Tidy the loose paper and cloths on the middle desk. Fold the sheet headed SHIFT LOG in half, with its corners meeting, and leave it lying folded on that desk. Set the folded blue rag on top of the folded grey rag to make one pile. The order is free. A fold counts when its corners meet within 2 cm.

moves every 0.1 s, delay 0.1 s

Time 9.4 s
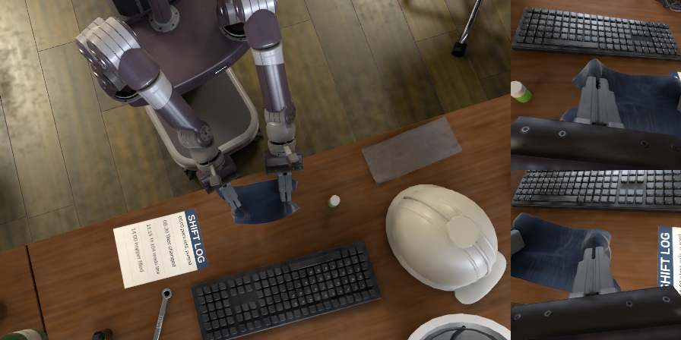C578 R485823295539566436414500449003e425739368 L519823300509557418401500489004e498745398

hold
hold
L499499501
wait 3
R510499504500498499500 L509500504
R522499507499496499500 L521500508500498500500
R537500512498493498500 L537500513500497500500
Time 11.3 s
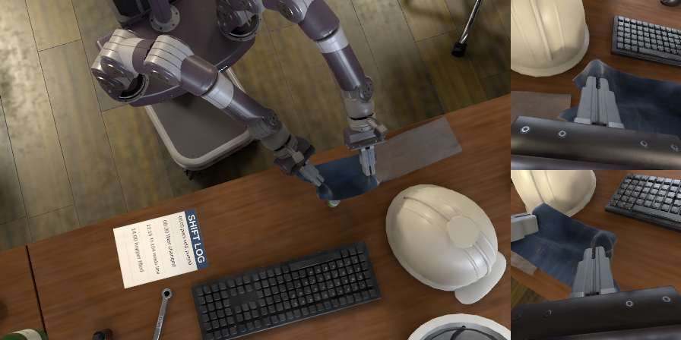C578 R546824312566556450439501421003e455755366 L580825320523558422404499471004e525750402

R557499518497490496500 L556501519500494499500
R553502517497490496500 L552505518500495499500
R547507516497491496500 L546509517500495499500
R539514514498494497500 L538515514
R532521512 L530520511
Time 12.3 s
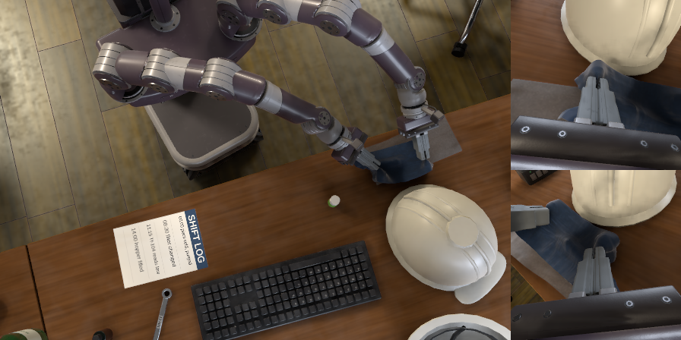C578 R584842324576550458452500413003e478786367 L618841333530557424407500464004e548770404

R512518506 L511507505
R511516506500499500500 L510505504
R509513505500499500515 L508504504
R505508504 L504502505
R501503504500500499529 L503499506
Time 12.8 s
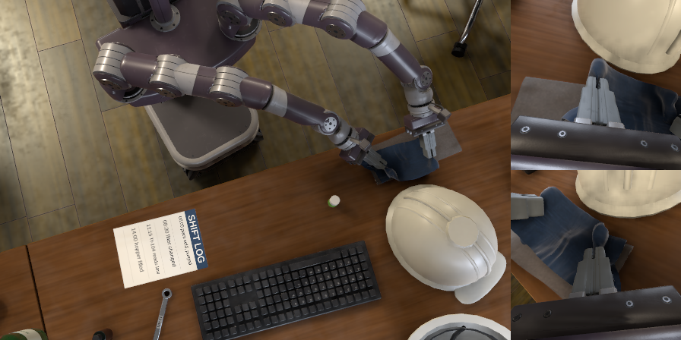C578 R590849327576550459452500412018e482798368 L623844335530557424407500464004e551775404

R500502505 L504498509
R501502506500500500514 L506499513
R501502508 L506499515
R501502509500500501508 L506499515
R501502509 L507499515
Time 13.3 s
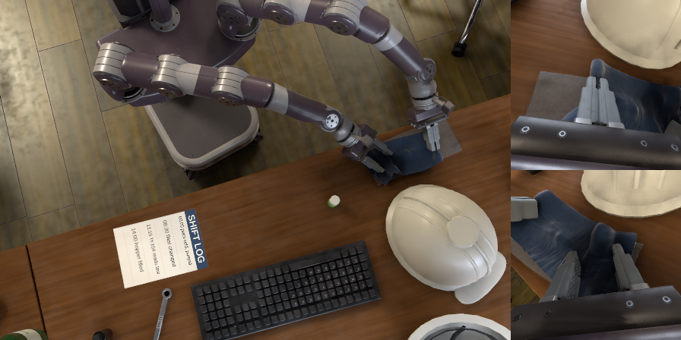C578 R592849330576549458452500412054e483801370 L626844341530557424407500464004e553776408

R501502508501500500500 L506500514
R499502505 L502504508
L498509503
R497502501 L495513499
L494513498
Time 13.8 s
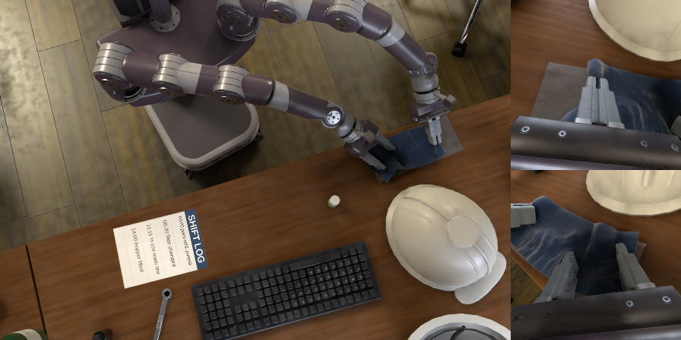C578 R593849332576549458452500412054e483802371 L627848345530557424407500463004e554778409

L495511499
L496507499
L496505499
hold
L497505500
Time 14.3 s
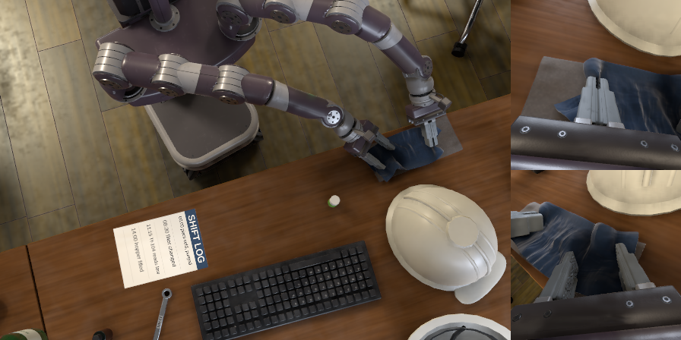C578 R592849332576549458452500412054e483802371 L626850344531556423407501463004e555779409

hold
L498505500501500501514
L502504502
L507503504501500502518
L511503505
L512503506501500501515
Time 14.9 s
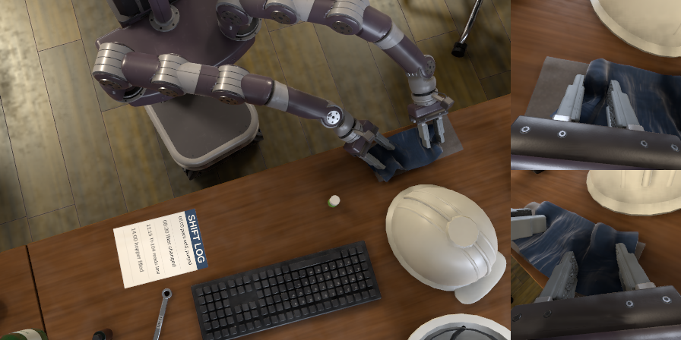C578 R592849332577549458452500412054e483803371 L629850345530557423407500463033e556781410

L513503506
L513503506500500500515
L511503506
L508503505
L505503503
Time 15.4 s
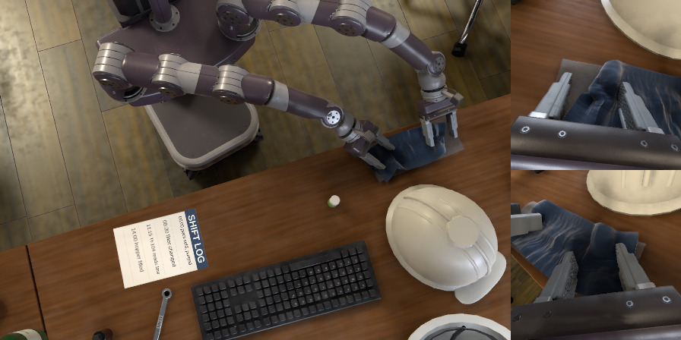C578 R592849332577549458452500412054e483803371 L635850348529557423407499464064e559786411

R498500500 L502501502
R497492500 L501493501
R497482500 L500483501
R497472500 L499472500
R497470501 L497470500
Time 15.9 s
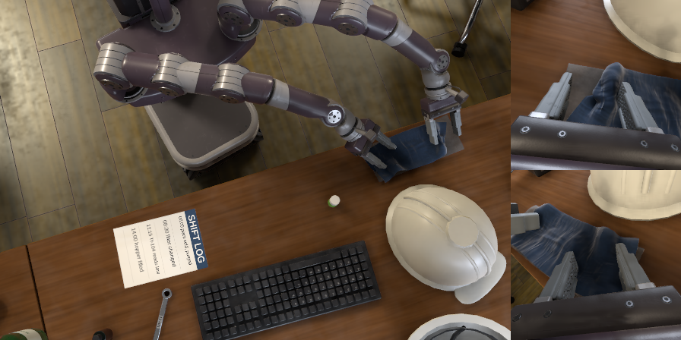C578 R593844332576550459452500412054e482798371 L636845348530557423407499463063e558783412

R497480501 L498479500
R497493501
hold
R498499500
hold
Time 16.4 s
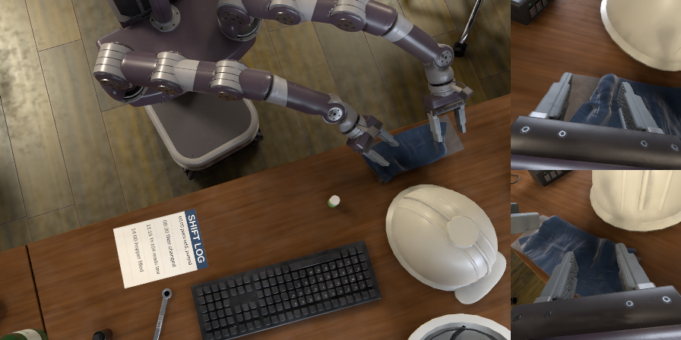C578 R592839332576550459452500412054e482795371 L636840348530557423407499464063e557781412

hold
hold
R497499500 L498498500
R496499500 L497498500
hold
hold
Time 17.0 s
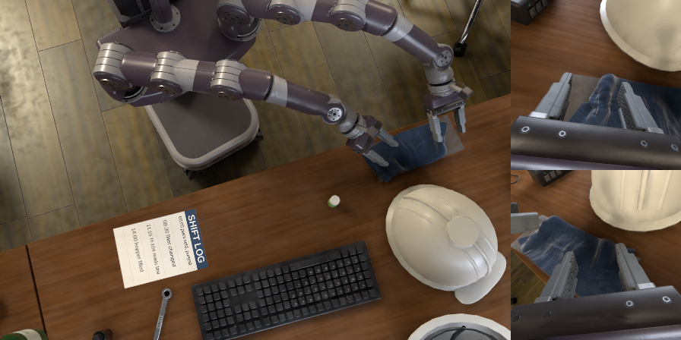C578 R592839332576550459452500412054e482794371 L635840348530557423407499464063e557780412

hold
L496500492500502500495
L493501484500505500489
L491503479500506500500
L492506481500506499500
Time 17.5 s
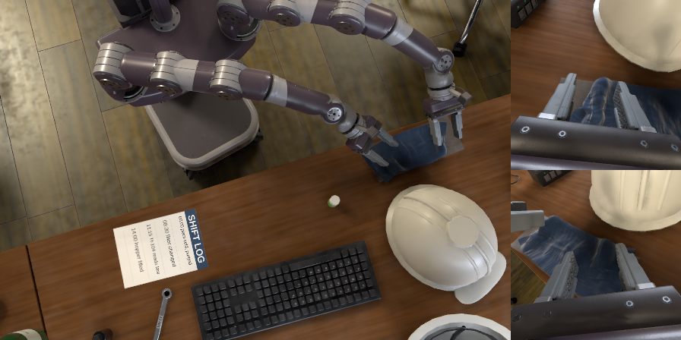C578 R592839332576550459452500412054e482794371 L634841342525557422405499469052e557783409

L494509487500504499500
L496513494
L498515498
L499513499
L499508499
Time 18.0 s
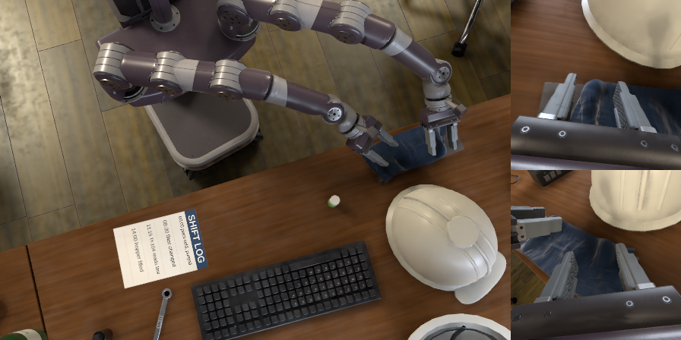C578 R592839332576550459452500412054e482794371 L632848338523557421404500472052e559789407

L498502500
hold
L498498501500500500478
hold
hold
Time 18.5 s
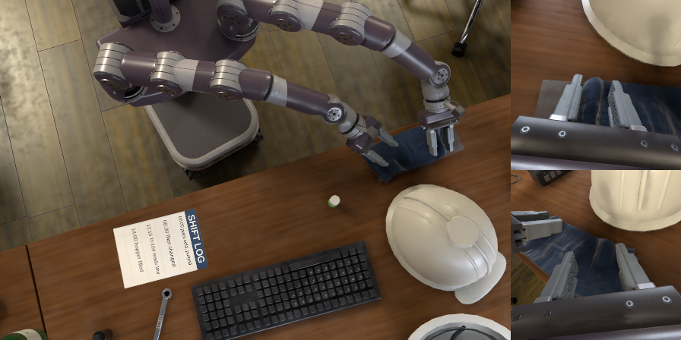C578 R592839332576550459452500412054e482794371 L632849338523557421404500472030e559790407

hold
L498498501500500500490
L498498501500500500490
L498498500500500500490
hold
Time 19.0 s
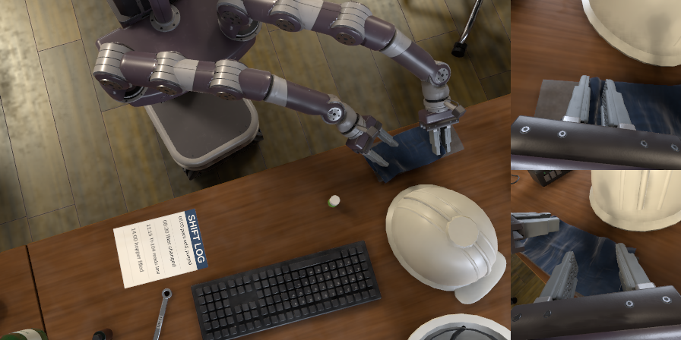C578 R592839332576550459452500412054e482794371 L632848338523557421404500472010e559790407

hold
hold
L499498501500500500495
L499498501500500500495
hold
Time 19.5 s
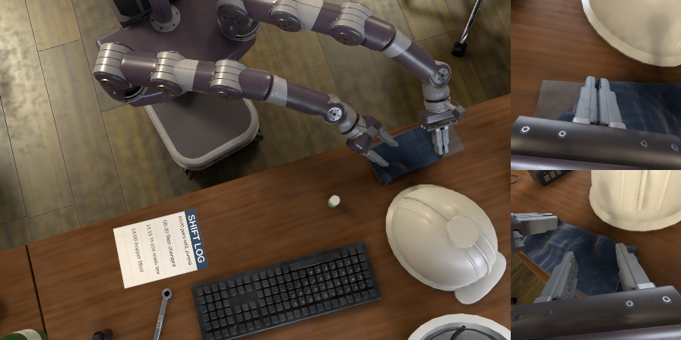C578 R592839332576550459452500412054e482794371 L632848338523558421404499472006e559790407

hold
L498497500
L497491500
L497483501
L496476501
L496475501
L496476500
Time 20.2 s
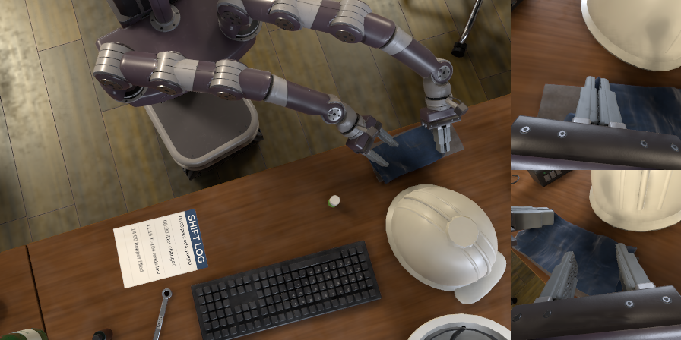C578 R592839332576550459452500412054e482794371 L632841338523557421404499472006e557784408

L496479500
L497487500
L498494501
hold
hold
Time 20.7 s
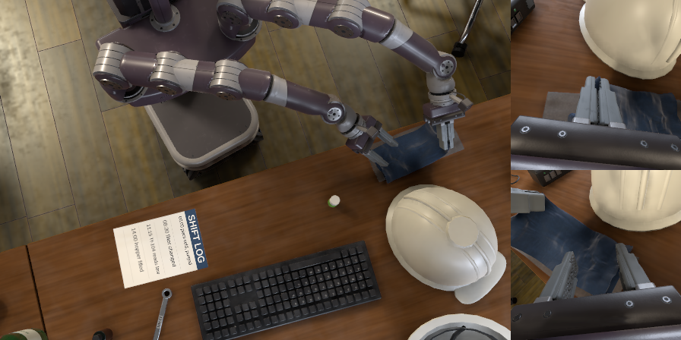C578 R592839332576550459452500412054e482794371 L631835338523558421404499472006e556781408

L498499500
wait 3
L498508500
L497517500
L493521499
L489518497
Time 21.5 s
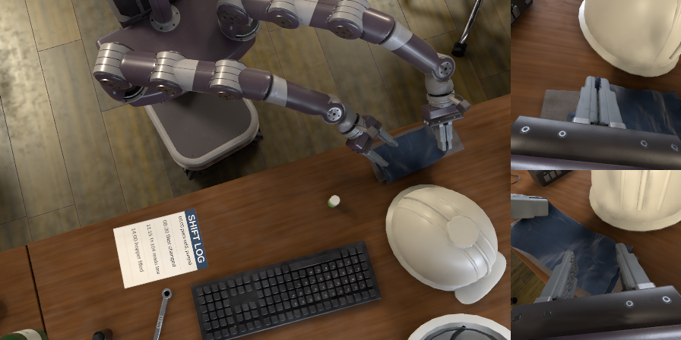C578 R592839332576550459452500412054e482794371 L631840338522558421404499472006e556783407

L485515496
L484513496
L485511496
L486509496
L490504498
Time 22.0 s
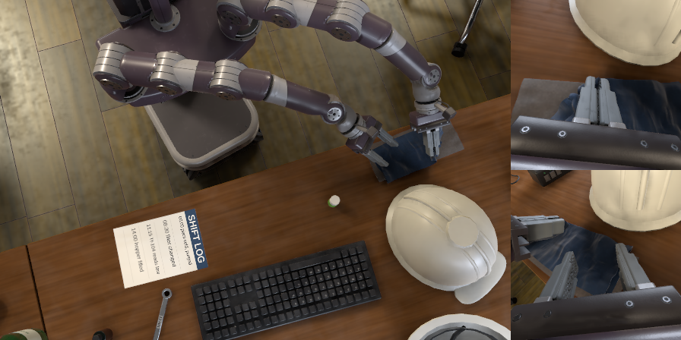C578 R592839332576550459452500412054e482794371 L624848336523557421404499472006e554781405

hold
L498500500
hold
hold
L504500503
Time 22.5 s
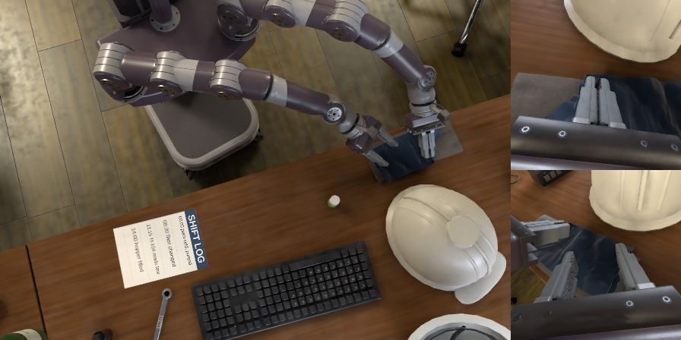C578 R592839332576550459452500412054e482794371 L622849336523557421404500472006e554781405

L510500506
L514501508
L515500509
L514501509
L513502508
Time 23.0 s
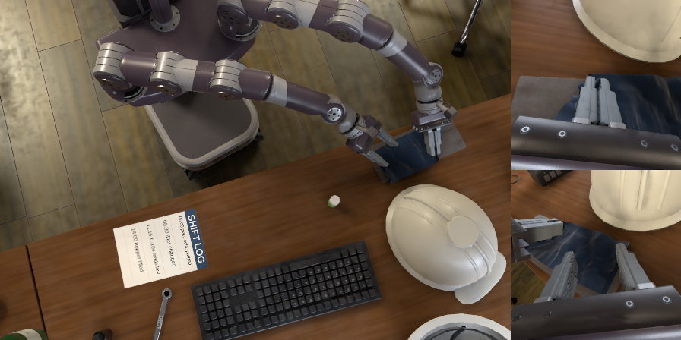C578 R592839332576550459452500412054e482794371 L629849339522557421404499472006e558786407

L512502507
L511503507
L507502505
L502502503
hold
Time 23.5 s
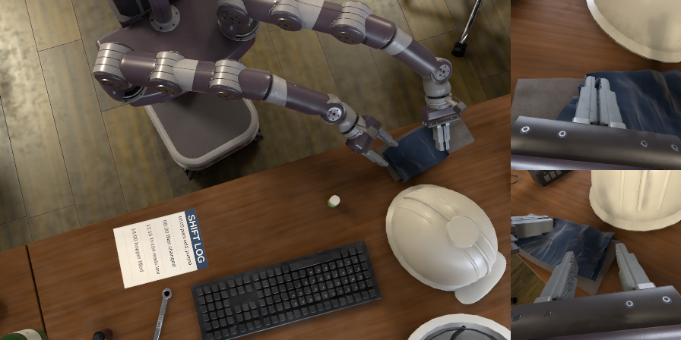C578 R592839332576550459452500412054e482794371 L634849341522557421404499472006e560792409

hold
R498505506500499501474 L499500501
R498510512501498502460 L499498501
R498513515501498502460 L500496501
R497514515501498502480 L499495501
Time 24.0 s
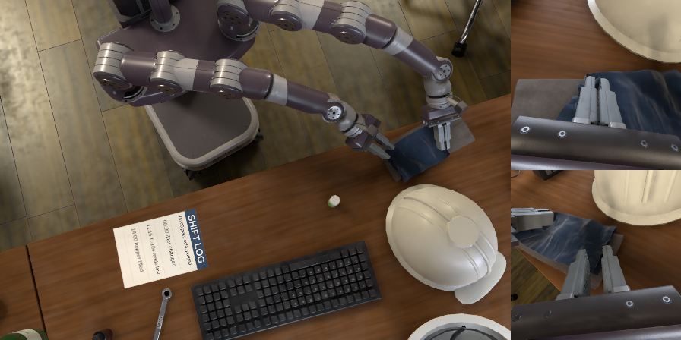C578 R592842335576552461454500411012e482795372 L634849341523557421404499472006e560791409

R497514511 L499494501
R498512506 L499493500
R498512503 L499493500
R498511502 L499494501
R494507502 L502495503
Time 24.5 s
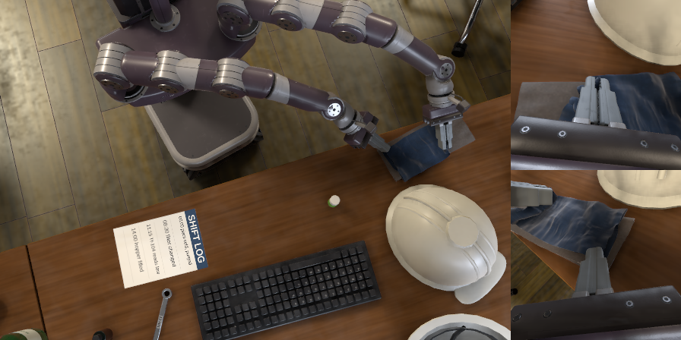C578 R592849338576553462455500411000e483798374 L635846342523558421404499472006e560790409

R489502503 L505497504
R485502504 L506499505
R484502505 L507499505
R484502505 L507499505
R485502505 L506500505
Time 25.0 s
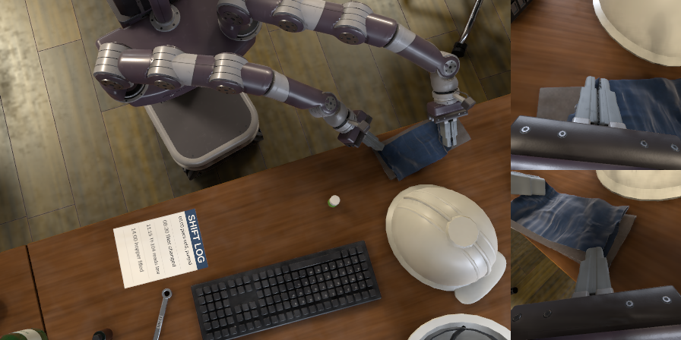C578 R587849340576552462455500411000e481790374 L639846344522558421404499472006e561796410

R489502503
hold
hold
hold
L498498500502500496500
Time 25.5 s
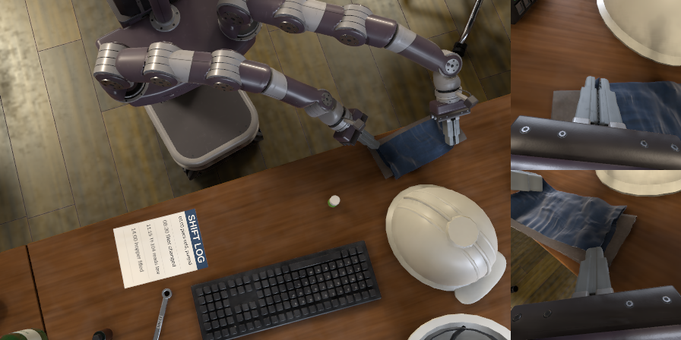C578 R585849341576552462455500411000e480788375 L640846344523557421404499472006e562798410

L497497500505499492500
L496496500508499489500
L495495500510499486500
L496495499511499485500
L495495499511498485500
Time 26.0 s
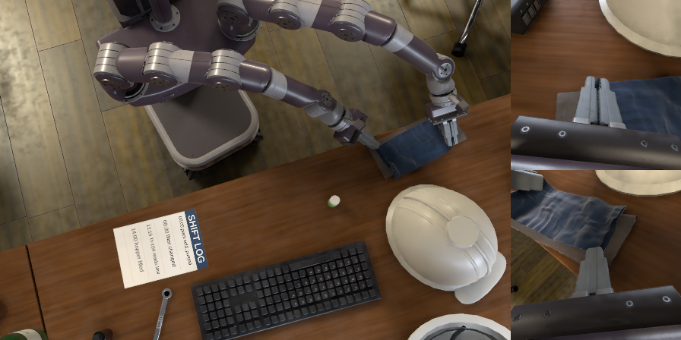C578 R585849341576552462455500411000e480788375 L639845344536562430407523472006e557785408

L495495500511498484500
L495495500511499485500
L496497500510499488500
L496501500507499491500
L496508501504499495500
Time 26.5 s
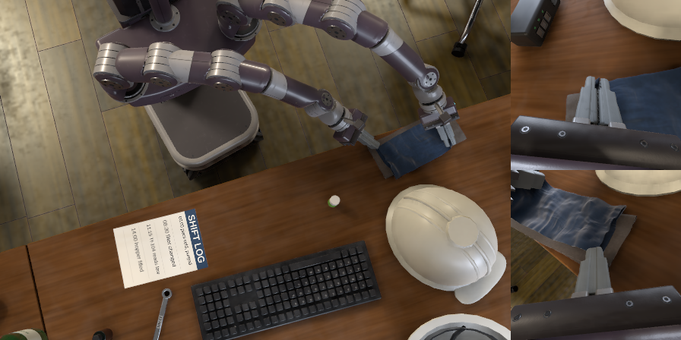C578 R585849341576552462455500411000e480788375 L637844344552562441416548476006e551776404

L497513501501500499500
L498511501498500503500
L498507501495499507500
L499503501493499511500
L499503501491499515500
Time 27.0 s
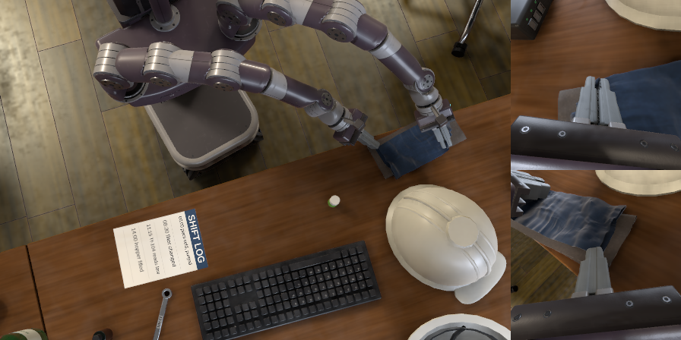C578 R585849341576552462455500411000e480788375 L636849344548563439412540473006e553780404

L500503502490500516500
L500502502489499516500
L499503502490499516500
L499503502491499516500
L499503501493500512500
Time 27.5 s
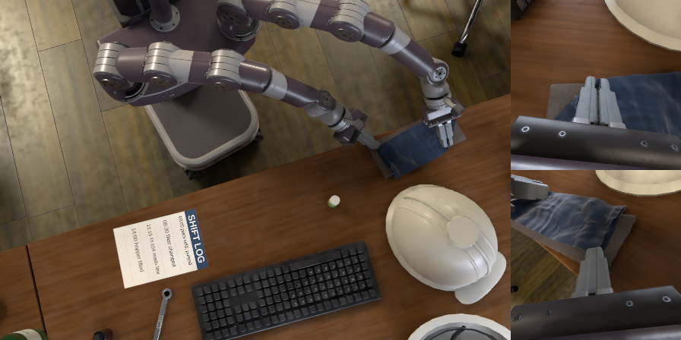C578 R585849341576552462455500411000e480788375 L637850345531563429406509467006e559788408

L498504501495500508500
L498503500497500505500
hold
hold
L497503500
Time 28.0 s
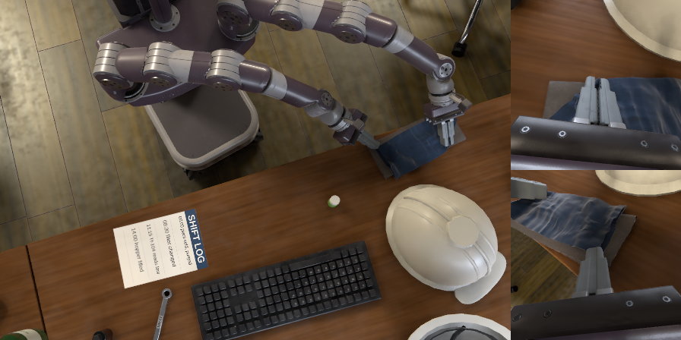C578 R585849341576552462455500411000e480788375 L637850345526561425406500467006e560792409

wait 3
L500503499500500500511
L502503498499499500522
L504503498499498500500
L505502497499497500511
L506502497499497499500
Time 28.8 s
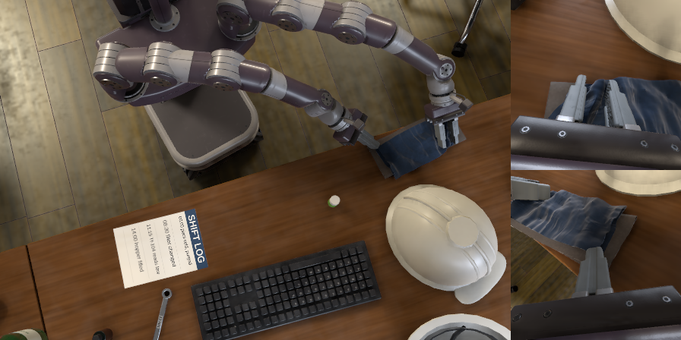C578 R585849341576552462455500411000e480788375 L639850344528560425406499465039e561794409

L506502497499498499512
L507502498499498499500
L506501498499497499511
R497502500 L506501498499497499500
L506501498499497499500
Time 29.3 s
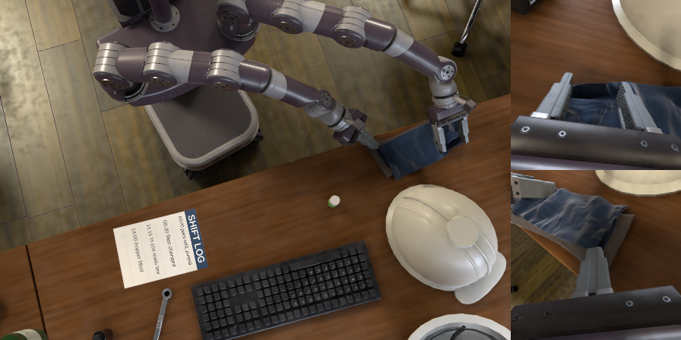C578 R585849341576552462455500411000e480788375 L643850343532558425408499461062e561798408

hold
R497500501 L501500500
R495491502 L499491501
R493480502 L498480503
R491469503 L497470505
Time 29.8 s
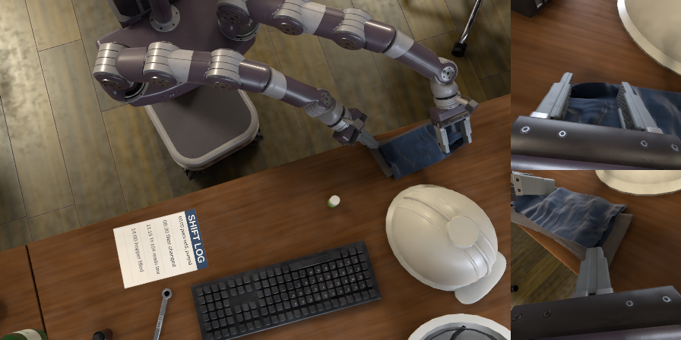C578 R584848341576553462455500411000e479784375 L644849343533557425409499459062e561797409

R490468504 L495468505
R493479503 L496479504
L498491502
hold
hold
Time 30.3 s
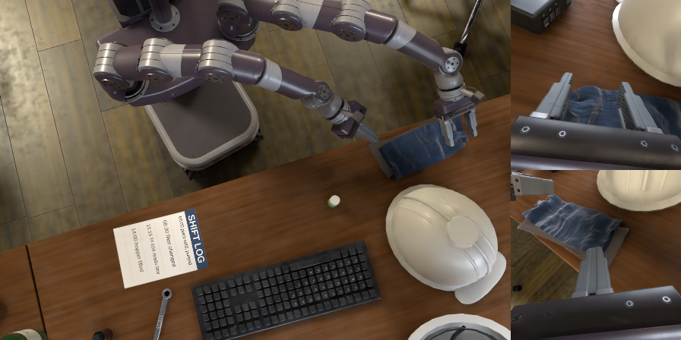C578 R582838342576553462455500411000e476777376 L644839345534557425409500459062e560790410

hold
R497499501
hold
L498498500
hold
